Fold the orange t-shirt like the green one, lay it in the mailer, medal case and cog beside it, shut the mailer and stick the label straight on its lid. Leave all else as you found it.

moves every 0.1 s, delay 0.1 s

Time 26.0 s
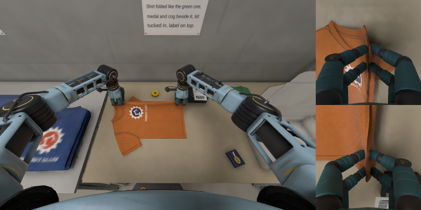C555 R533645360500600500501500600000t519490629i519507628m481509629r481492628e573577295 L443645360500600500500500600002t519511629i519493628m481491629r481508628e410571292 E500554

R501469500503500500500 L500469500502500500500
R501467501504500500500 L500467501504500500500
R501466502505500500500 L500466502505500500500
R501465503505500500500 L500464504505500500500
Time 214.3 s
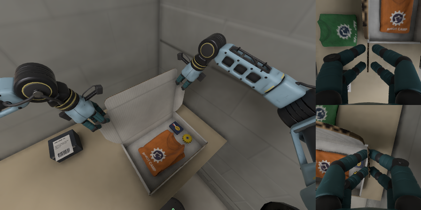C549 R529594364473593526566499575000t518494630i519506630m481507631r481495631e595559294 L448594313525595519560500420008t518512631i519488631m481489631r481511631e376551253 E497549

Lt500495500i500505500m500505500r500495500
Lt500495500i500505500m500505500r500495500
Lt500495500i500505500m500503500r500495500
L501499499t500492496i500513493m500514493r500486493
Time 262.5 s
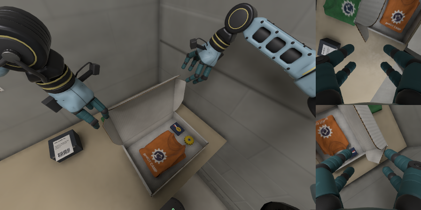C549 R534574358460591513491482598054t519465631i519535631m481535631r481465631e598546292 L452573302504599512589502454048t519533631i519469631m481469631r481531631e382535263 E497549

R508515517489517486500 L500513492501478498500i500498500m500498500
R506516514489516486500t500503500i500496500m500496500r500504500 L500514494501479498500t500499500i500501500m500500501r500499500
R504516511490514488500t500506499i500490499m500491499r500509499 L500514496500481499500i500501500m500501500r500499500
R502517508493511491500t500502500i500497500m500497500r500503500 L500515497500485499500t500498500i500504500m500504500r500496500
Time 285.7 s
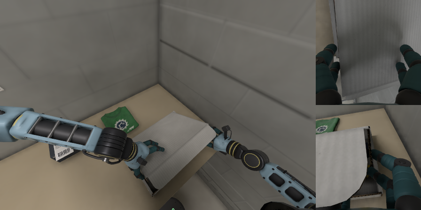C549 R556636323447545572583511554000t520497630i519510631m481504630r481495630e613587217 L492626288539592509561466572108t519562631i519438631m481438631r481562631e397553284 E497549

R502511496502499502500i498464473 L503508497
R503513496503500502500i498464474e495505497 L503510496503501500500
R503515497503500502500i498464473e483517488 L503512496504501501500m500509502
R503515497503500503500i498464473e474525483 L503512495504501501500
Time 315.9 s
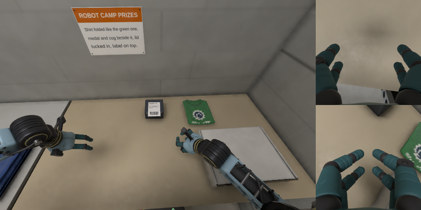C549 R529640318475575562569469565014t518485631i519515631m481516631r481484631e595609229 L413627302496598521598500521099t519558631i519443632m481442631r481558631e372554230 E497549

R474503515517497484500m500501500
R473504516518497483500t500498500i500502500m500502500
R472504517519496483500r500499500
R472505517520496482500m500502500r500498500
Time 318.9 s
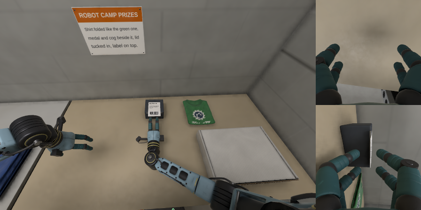C549 R495650349499507600500400507027t518478631i519521632m481522631r481478631e554617255 L413627302496598521598500521099t519558631i519443632m481442631r481558631e373554230 E497549

R501499516m500499500
R501498518i500498499m500498499r500502499
R501499519501500500500t500501500i500499500m500499500r500501500
R501499517i500498500m500499500r500502500
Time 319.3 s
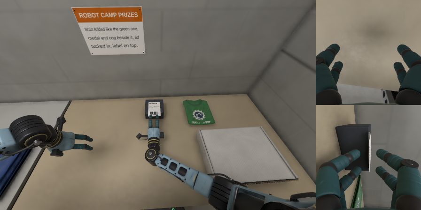C549 R495649354499506600501400506026t518479631i519521631m481521631r481479631e553616259 L413627302496598521598500521099t519558631i519443632m481442631r481558631e373554230 E497549

R501499514t500504499i500493498m500494498r500506498
R501499511t500501500i500500499m500499500r500501500
Ri500501500r500499500
hold
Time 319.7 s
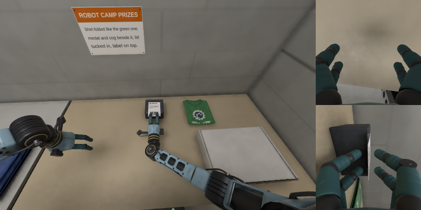C549 R495649359499505600500400505020t518481631i519518630m481518630r481482630e551615262 L413627301496598521598500521099t519558631i519443632m481442631r481558631e373554229 E497549

hold
Rt500504500i500496500m500496500r500504500
Rt500503499i500495499m500495499r500505499
Rt500504500i500496500m500496500r500504500
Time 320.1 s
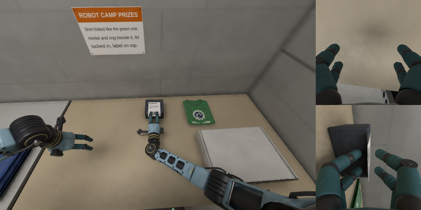C549 R495649359499505600500400505018t518483631i519517631m481517631r481483631e551615262 L413627301496598521598500521099t519558631i519443632m481442631r481558631e373554229 E497549

Rt500503499i500495498m500495498r500505498
Rt500508498i500489496m500489496r500511496
Rt500501500i500498500m500498500r500502500
Rt500503499i500494498m500494498r500506498
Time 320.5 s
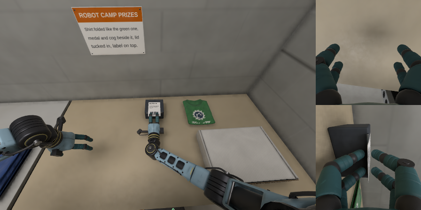C549 R495649359499505600500400505005t518489629i519510628m481510628r481490628e551615262 L413627301496598521598500521099t519558631i519443632m481442631r481558631e373554229 E497549

Rt500497501i500504502m500504502r500496502
Rt500503499i500496499m500496499r500503499
Rt500501501i500502502m500502502r500499502
Rt500501500i500497500m500498500r500502500
Rt500500502i500502502m500502502r500499502
Rt500502500i500496499m500496499r500503499
Rt500500501i500502501m500501501r500499501
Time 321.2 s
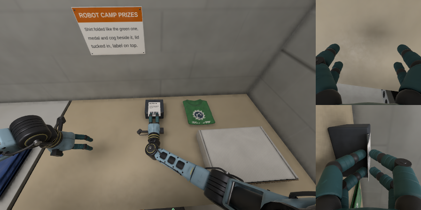C549 R495649359499505600500400505003t518489631i519509630m481509630r481491630e551615262 L413627301496598521598500521099t519558631i519443632m481442631r481558631e373554229 E497549

Rt500503499i500495499m500496499r500504499
Rt500504500i500498501m500498501r500502501
Ri500497501m500497501
Rt500503501i500502501m500500501r500502501
Rt500504500m500502500r500503500
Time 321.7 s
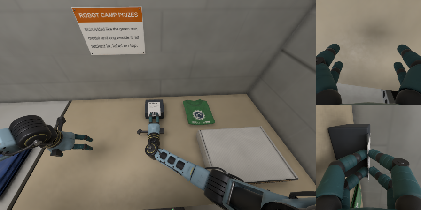C549 R495649359499505600500400505000t518493631i519508631m481508631r481492631e551615262 L413627302496598521598500521099t519558631i519443632m481442631r481558631e373555230 E497549

Rt500503498i500493497m500494497r500505498
Rt500507496i500485493m500486493r500511494
Rt500510494i500478489m500479489r500516491
Ri500481490m500481490
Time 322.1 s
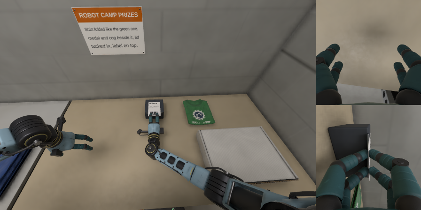C549 R495649359499505600500400505000t518495630i519506630m481507630r481494630e551615262 L413627302496598521598500521099t519558631i519443632m481442631r481558631e373554229 E497549

hold
Ri500483491m500483491
Rr500516491
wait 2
R501499497
R501499495
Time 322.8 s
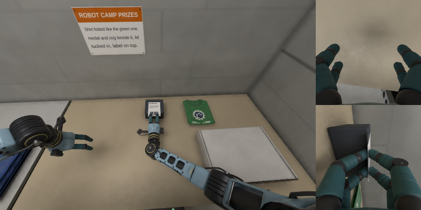C549 R495649359499505600500400505000t518495630i519506630m481506630r481495630e551615262 L413627301496598521598500521099t519558631i519443632m481442631r481558631e373554229 E497549

R501498492
R501497489
R501496485
R501495481
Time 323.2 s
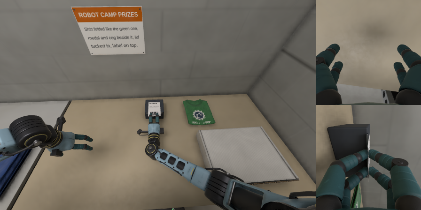C549 R495649357499506600500400506000t518495630i519506630m481506630r481495630e553615259 L413627301496598521598500521099t519558631i519443632m481442631r481558631e373554228 E497549

R502494485
R501496488
R501496491
R501497492
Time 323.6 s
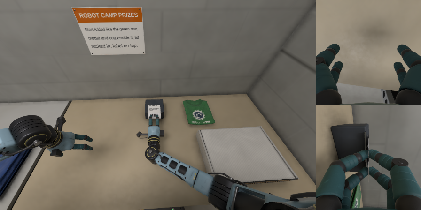C549 R495648354499506600500400506000t518495630i519506630m481506630r481495630e554617257 L413627302496598521598500521099t519558631i519443632m481442631r481558631e373554230 E497549

R501497494
hold
hold
hold
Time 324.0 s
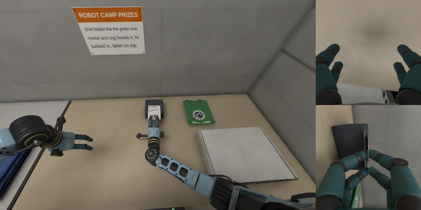C549 R495647352499505600500400505000t518495630i519506630m481506630r481495630e555617256 L413627302496598521598500521099t519558631i519443632m481442631r481558631e373555230 E497549

hold
hold
hold
R502498499
hold
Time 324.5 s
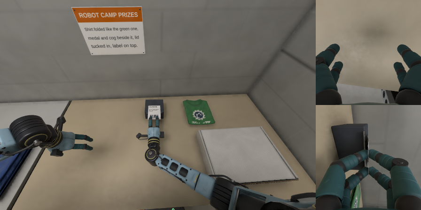C549 R495647352499505600500400505000t518495630i519506630m481506630r481495630e555617256 L413627302496598521598500521099t519558631i519443632m481442631r481558631e373554230 E497549

hold
hold
hold
R502496492
R503493485
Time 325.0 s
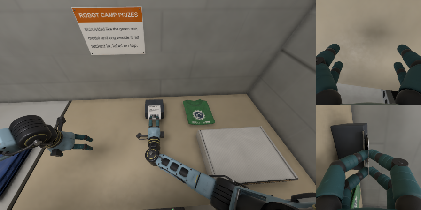C549 R495646352499505600500400505000t518495630i519506630m481506630r481495630e555617256 L413627301496598521598500521099t519558631i519443632m481442631r481558631e373554229 E497549

R505489479
R506488476
R507486475
R507486473
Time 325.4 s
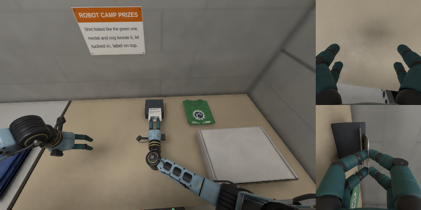C549 R497643345499506600500400506000t518495630i519506630m481506630r481495630e560618251 L413627302496598521598500521099t519558631i519443632m481442631r481558631e373554230 E497549

R508485472
R509485471e519501484
R511484470501500500500
R513485470
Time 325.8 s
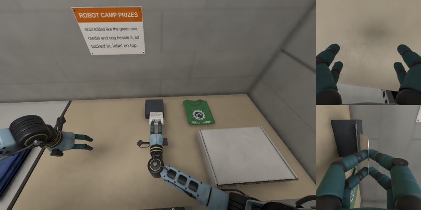C549 R499639337498506600500400506000t518495630i519506630m481506630r481495630e565619245 L413627302496598521598500521099t519558631i519443632m481442631r481558631e373554230 E497549

R519485470
R526484470500499500500
R536483470
R545483471
